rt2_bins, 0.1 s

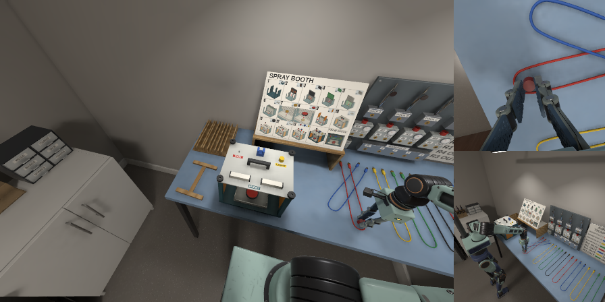R 369 -327 36, 0 1 -100, 100 0 0, 19. Base. Head 15 49. Camera -4 155 732, 64 18 -75, 27 -96 0

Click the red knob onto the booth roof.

0 125 132 146 128 128 128 255 128 128 128 128 128
